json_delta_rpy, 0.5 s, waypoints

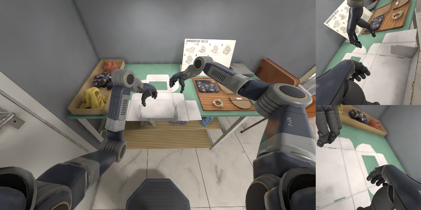R 660 -121 125, 0 0 -100, 70 71 0, 66, tips 15 6 124, 21 87 125, 4 87 125, -13 88 121, -27 90 109. L 540 48 135, 0 0 -100, -77 64 0, 66, tips 15 -7 124, 21 -87 125, 4 -87 125, -13 -87 122, -28 -90 109. Base. Head 0 49. Camera 113 -1 585, 66 0 -75, 0 -100 0

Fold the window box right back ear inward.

{"right": {"position": {"x": -2.9, "y": -0.2, "z": 2.5}, "rotation": {"roll": 0.0, "pitch": -0.1, "yaw": 0.0}, "thumb": {"thumb_x": 0.0, "thumb_y": -0.3, "thumb_z": 0.0}, "index": {"index_x": 0.0, "index_y": 0.2, "index_z": 0.0}, "middle": {"middle_x": 0.0, "middle_y": -0.1, "middle_z": 0.0}, "little": {"little_x": 0.1, "little_y": 0.1, "little_z": 0.0}}, "left": {"position": {"x": -4.1, "y": -0.6, "z": 2.3}, "rotation": {"roll": 0.0, "pitch": -0.1, "yaw": 0.0}, "thumb": {"thumb_x": 0.1, "thumb_y": 0.4, "thumb_z": 0.0}, "index": {"index_x": 0.0, "index_y": -0.1, "index_z": 0.0}, "middle": {"middle_x": 0.0, "middle_y": -0.1, "middle_z": 0.0}, "ring": {"ring_x": -0.1, "ring_y": 0.4, "ring_z": -0.1}, "little": {"little_x": -0.1, "little_y": 0.1, "little_z": 0.2}}, "base": {"forward": 37.3, "left": 0.0, "turn_left": 0.2}}
